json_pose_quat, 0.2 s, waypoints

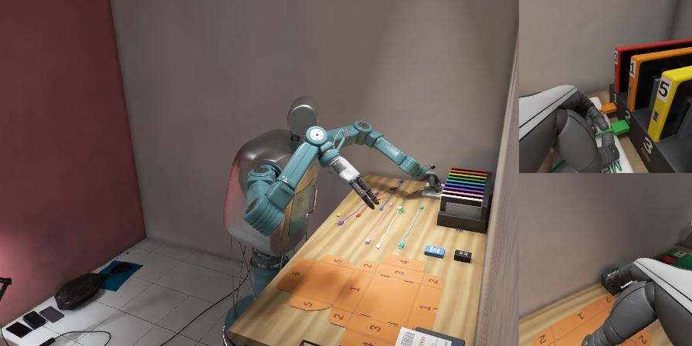R 505 -297 313, 51 35 -79, 57 -82 0, 96, tips 15 -12 123, 21 106 124, 4 106 125. L 621 562 14, 62 0 -79, 0 -100 0, 0, tips 18 -36 106, 19 -56 108, 7 -43 74. Base. Camera 807 -1431 804, -47 81 -34, 87 49 -5
{"right": {"position": [0.505, -0.297, 0.313], "rotation": [0.097, -0.903, -0.280, -0.311], "gripper": 0.096, "thumb": [0.015, -0.012, 0.123], "index": [0.021, 0.106, 0.124], "middle": [0.004, 0.106, 0.125]}, "left": {"position": [0.621, 0.562, 0.014], "rotation": [0.001, -0.945, 0.000, -0.326], "gripper": 0.000, "thumb": [0.018, -0.036, 0.106], "index": [0.019, -0.056, 0.108], "middle": [0.007, -0.043, 0.074]}, "base": [0.000, 0.000, 0.000]}

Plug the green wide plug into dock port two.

{"left": {"thumb": [0.018, -0.036, 0.105], "index": [0.019, -0.055, 0.108], "middle": [0.007, -0.044, 0.074]}}
